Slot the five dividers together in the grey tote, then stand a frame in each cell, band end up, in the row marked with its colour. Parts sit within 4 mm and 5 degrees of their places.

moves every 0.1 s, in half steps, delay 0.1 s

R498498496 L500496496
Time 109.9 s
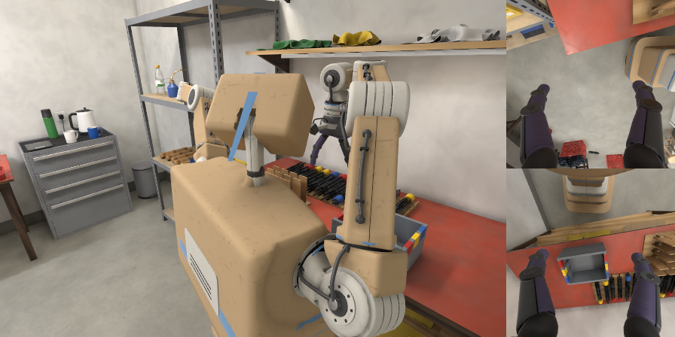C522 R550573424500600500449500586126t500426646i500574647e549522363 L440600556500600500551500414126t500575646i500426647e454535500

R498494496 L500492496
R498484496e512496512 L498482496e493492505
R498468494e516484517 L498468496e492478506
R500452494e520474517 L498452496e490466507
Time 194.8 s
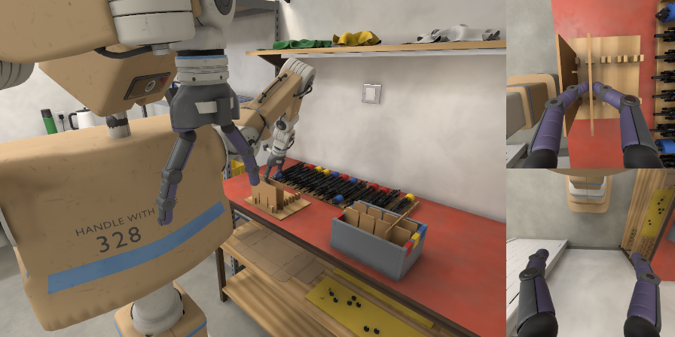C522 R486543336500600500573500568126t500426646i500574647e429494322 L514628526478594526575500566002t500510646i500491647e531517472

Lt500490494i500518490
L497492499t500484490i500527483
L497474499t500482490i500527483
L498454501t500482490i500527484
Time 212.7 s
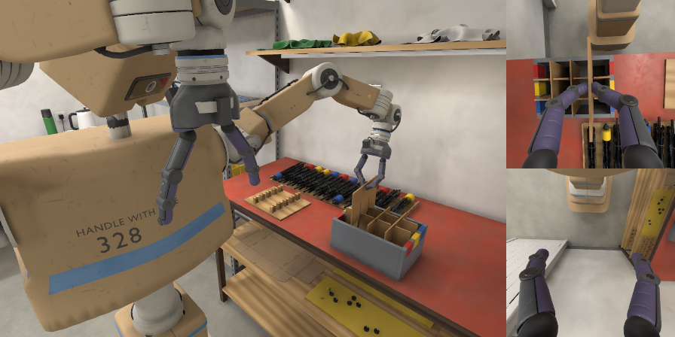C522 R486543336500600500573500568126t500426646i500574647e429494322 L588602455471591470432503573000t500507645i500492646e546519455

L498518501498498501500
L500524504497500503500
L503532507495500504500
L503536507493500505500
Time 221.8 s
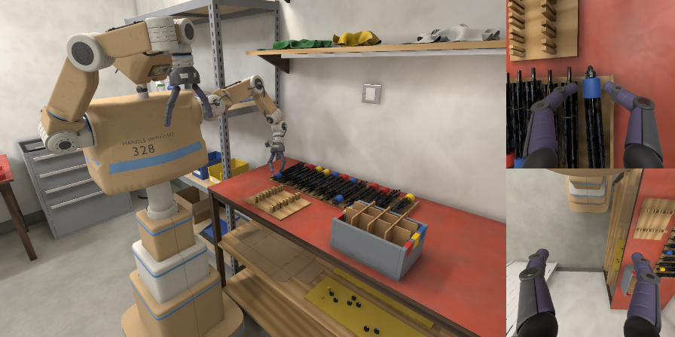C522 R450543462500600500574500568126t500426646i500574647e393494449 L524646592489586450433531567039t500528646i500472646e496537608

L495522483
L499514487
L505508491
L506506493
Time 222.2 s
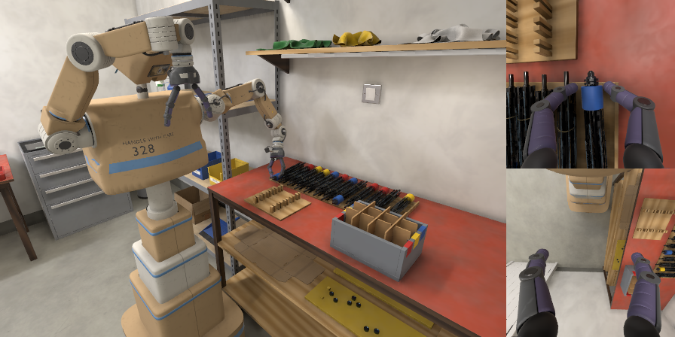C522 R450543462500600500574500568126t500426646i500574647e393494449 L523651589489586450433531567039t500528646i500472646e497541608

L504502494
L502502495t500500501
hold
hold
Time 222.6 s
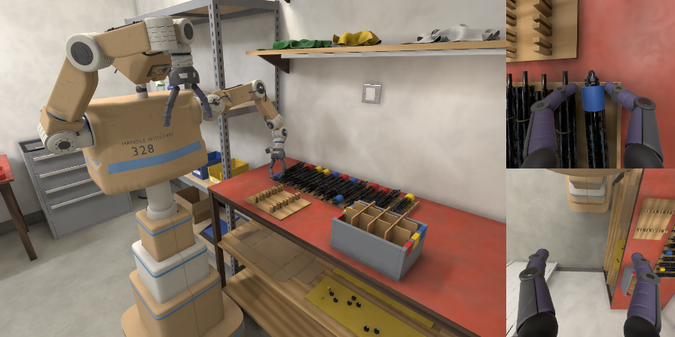C522 R450543462500600500574500568126t500426646i500574647e393494449 L524652588488586450432530567040t500529645i500472646e498542607

Lt500496500i500504500
L500504496
Lt500496500i500504500
L500504496t500496500i500504500
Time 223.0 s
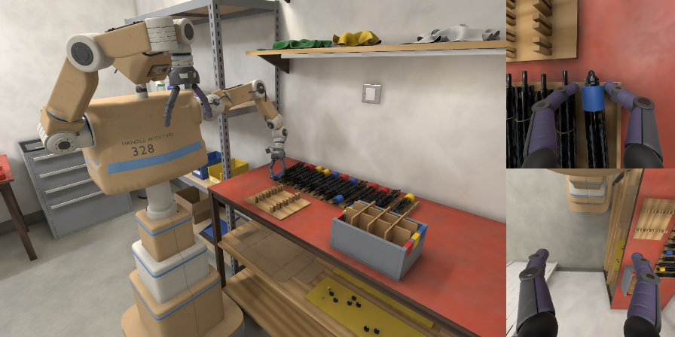C522 R450543462500600500574500568126t500426646i500574647e393494449 L524652588488586451432529568037t500528646i500475646e498542607

Li500504500
L502502495t500501500i500504500
Li500504500
L502500495t500495499i500507498
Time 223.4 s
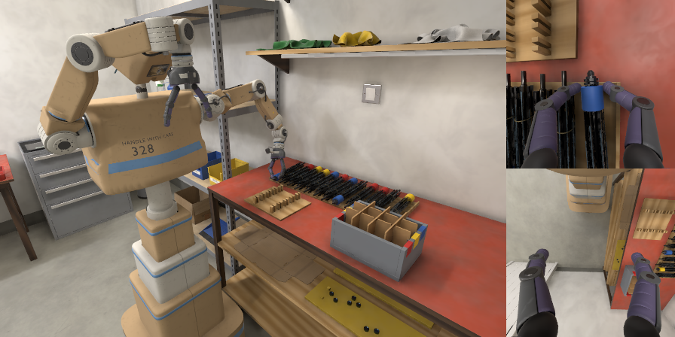C522 R450543462500600500574500568126t500426646i500574647e393494449 L524652588488586451432529568032t500527646i500479646e498542607

L500496496500500500500t500483496i500521492
L500490496503500503500t500473491i500532483
L500480496508500508500i500532483
L499472498512500512500t500481493i500527487
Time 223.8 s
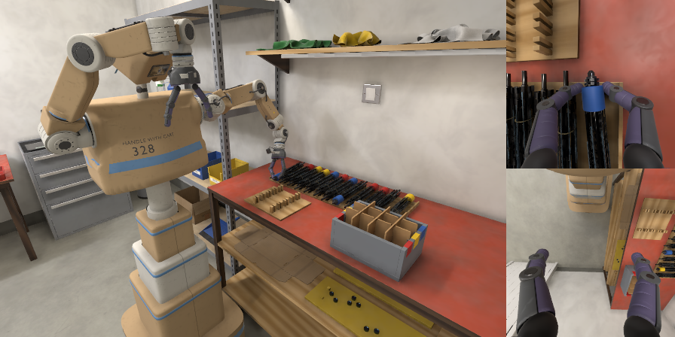C522 R450543462500600500574500568126t500426646i500574647e393494449 L525652588487586451432528568027t500525645i500481646e499542607

L498468496514502513500t500479492i500531484
L499468498515502515500t500476490i500534481
L501464497515500515500t500475489i500536480
L501458497513500516500
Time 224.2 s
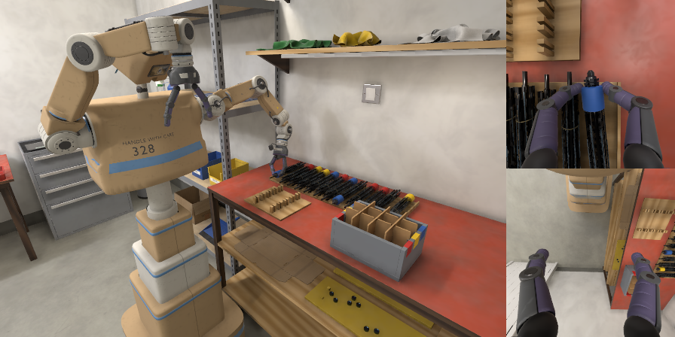C522 R450543462500600500574500568126t500426646i500574647e392494449 L525646587479589460430515570026t500524645i500481646e500538605

L499442498509500516500
L497428499503502516500
L498410501496502517500
L498396501491500515500
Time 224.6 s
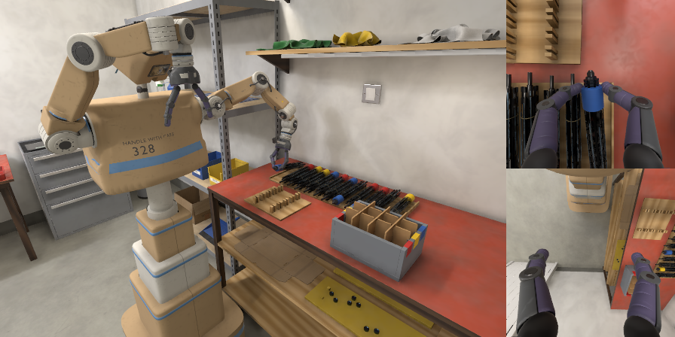C522 R450543462500600500574500568126t500426646i500574647e392494449 L525636587469589466429503571026t500524645i500481646e502533601

L499384503487500514500
L496384502485500515500
L496384502485500515500
L496392500487502514500
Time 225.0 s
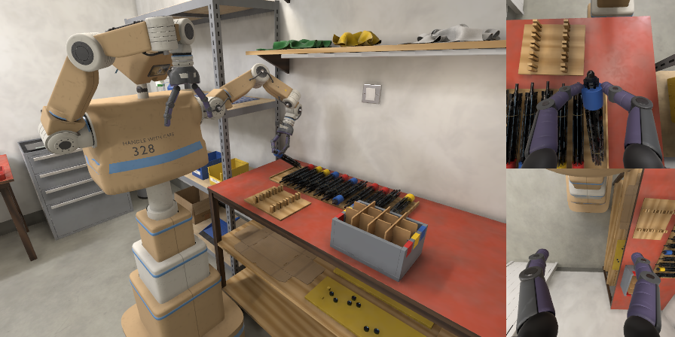C522 R450543462500600500574500568126t500426646i500574647e392494449 L525614587460582459429501571025t500524645i500481646e503523596

L489394494487504514500
L478406483485508515500
L458424468482512519500
L444446454481516521500
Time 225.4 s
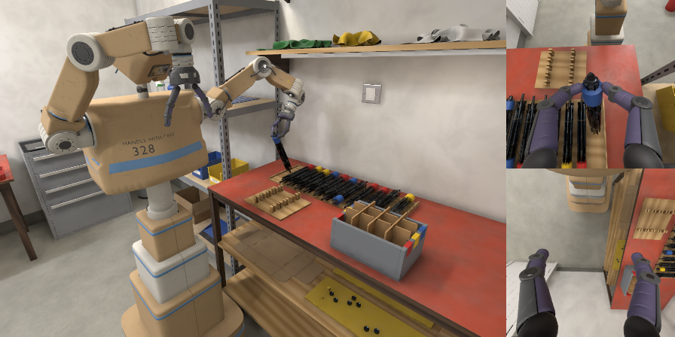C522 R450543462500600500574500568126t500426646i500574647e392494449 L524593586451573453431501573025t500523645i500481646e504515586

L429470441481522523500
L420488429482526525500
L415500423482528525500
L409506419482528525500
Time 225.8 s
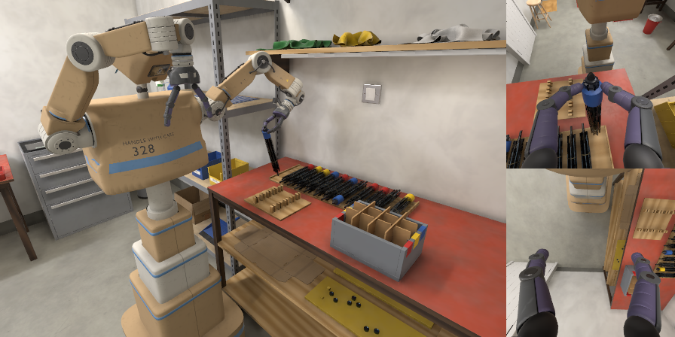C522 R450543462500600500574500568126t500426646i500574647e392494449 L510586574434558453442500581025t500523645i500481646e504509580

L411508423487526525500
L411508423487526525500
L413508422487528525500
L412508420489528526500e521546524
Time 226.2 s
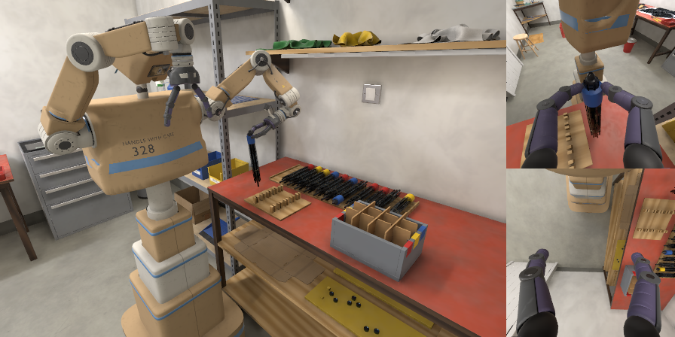C522 R450543462500600500574500568126t500426646i500574647e392494449 L492587559416539462459500591025t500523645i500481646e504510580

L419506428492524523500e523556523
L430506436493520520500
L448504455495514515500
L465502469496508510500
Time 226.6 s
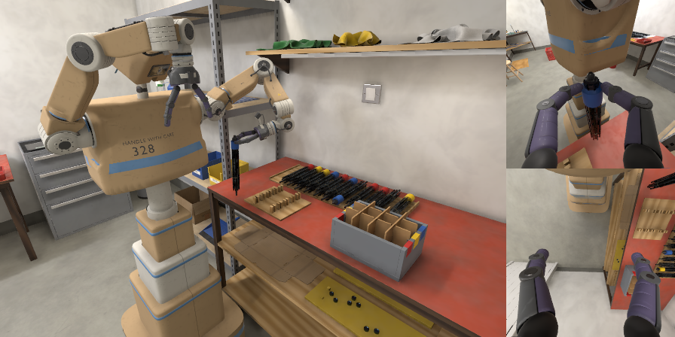C522 R450543462500600500574500568126t500426646i500574647e393494450 L476588545405522477476500597025t500523645i500481646e509520585

L483500485
hold
hold
hold
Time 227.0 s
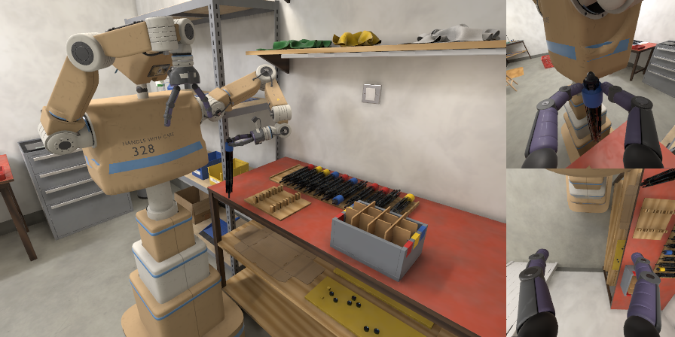C522 R450543462500600500574500568126t500426646i500574647e392494450 L472589541403517480480501598025t500523645i500481646e511526586

L495496498 B502500500
B506500500
B512500500
B517500500
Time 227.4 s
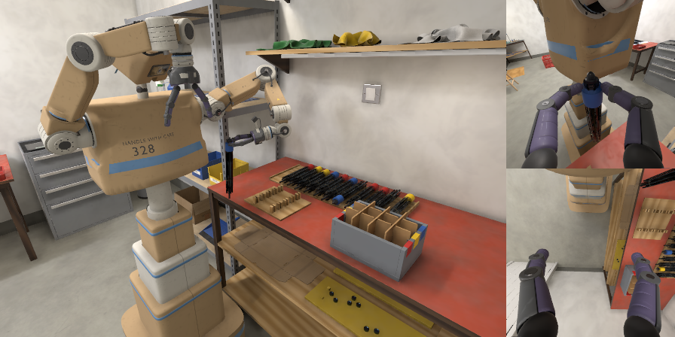C522 R450543462500600500574500568126t500426646i500574647e393494449 L472589540403517480480501598025t500523645i500481646e511526586

L499498498 B521500501
B526500501
B531500500
B535500500
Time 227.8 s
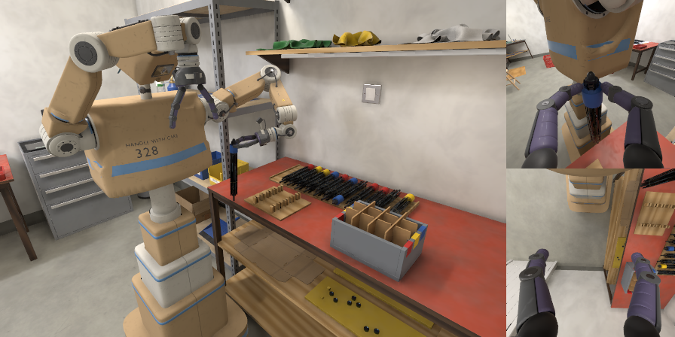C522 R456543456500600500574500568126t500426646i500574647e399494443 L478589534404517480480501598025t500523645i500481646e517526580

B538501501
B542501501
B544500500
B547500500
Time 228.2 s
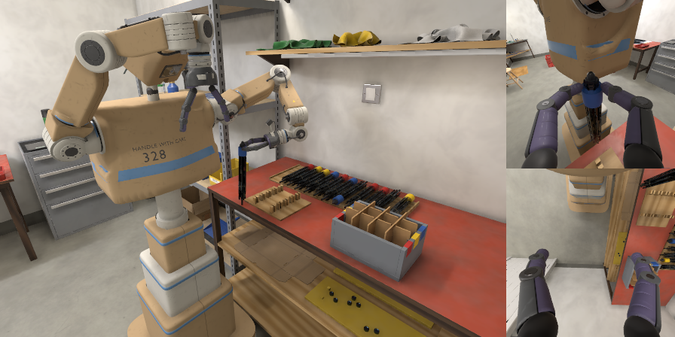C522 R467543445500600500573500568126t500426646i500574647e410494432 L489589523404517480479501598025t500523645i500481646e527526569

B550500501
B551500501
B552500501
B554501501
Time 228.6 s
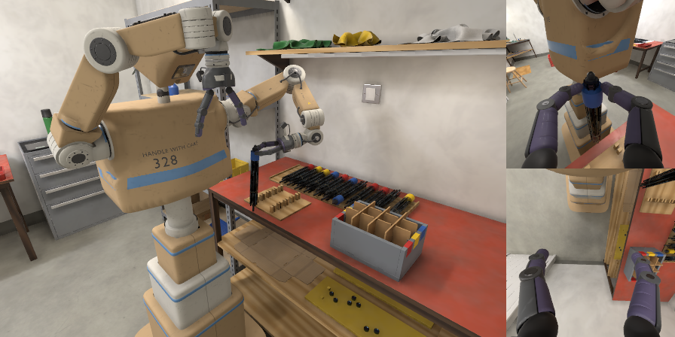C522 R480543430500600500573500568126t500426646i500574647e423494417 L502589509404517480479501598025t500523645i500481646e540526555

B553501501
B554500501
B552500501
B552500501
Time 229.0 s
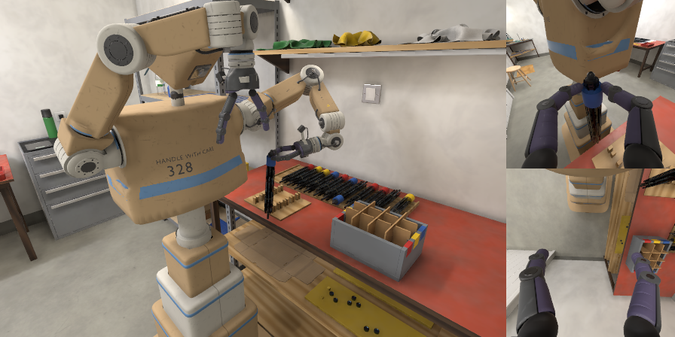C522 R496543415500600500573500568126t500426646i500574647e438494401 L517589493404517479479501598025t500523645i500481646e555526539

B549501500
B547501500
B545500501
B541500501
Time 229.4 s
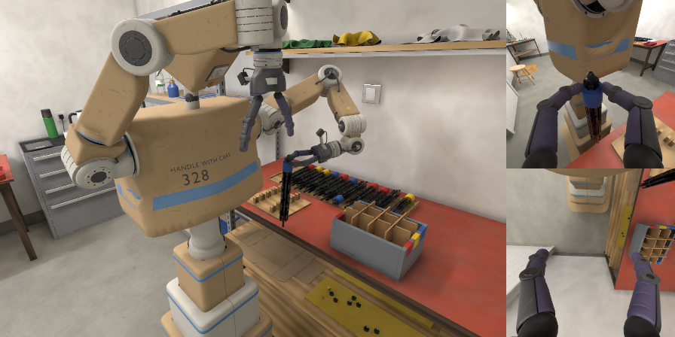C522 R509543400500600500573500568126t500426646i500574647e452494387 L531589478404517479479501598025t500523645i500481646e569526524

B538500501
B535500500
B531500500
B527500500
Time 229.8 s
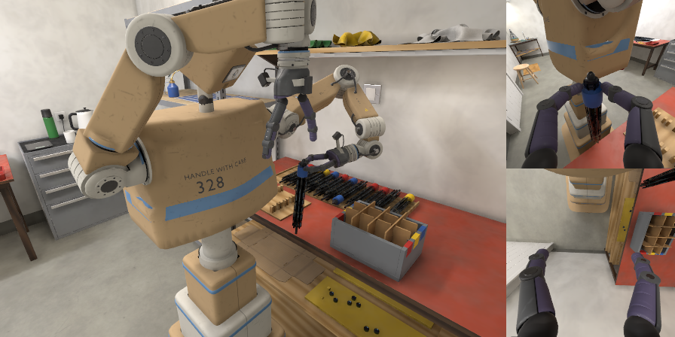C522 R520543388500600500573500568126t500426646i500574647e463494375 L542589467404517479479501598025t500523645i500481646e580526513

B522500501
B517500501
B512501500
B508500500
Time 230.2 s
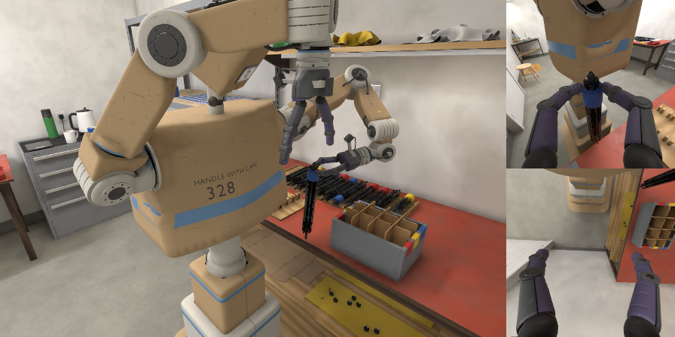C522 R527543381500600500573500569126t500426646i500574647e470494368 L548589460404517479479501598025t500523645i500481646e586526506

hold
hold
hold
hold
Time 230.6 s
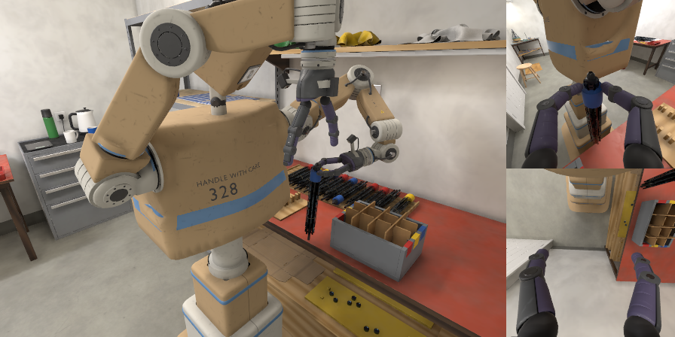C522 R528543380500600500573500569126t500426646i500574647e471494367 L550589459404517479479501598025t500523645i500481646e588526505

hold
L500490496
L503482492500498500500
L509468485500496500500
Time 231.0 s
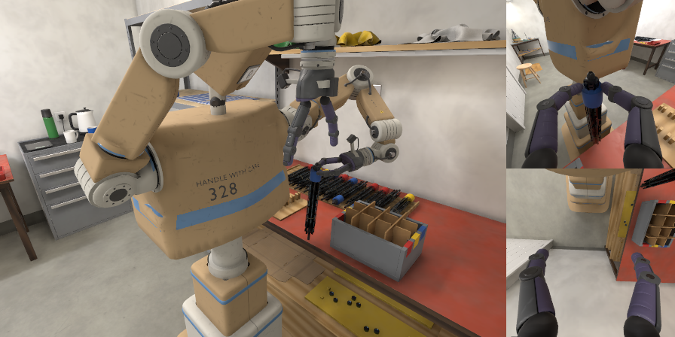C522 R528543380500600500573500569126t500426646i500574647e471494366 L550588458404517479479501598025t500523645i500481646e588526505

L519454477500494500500
L529434466500492500500
L539422458500490500500
L547414456500488500500
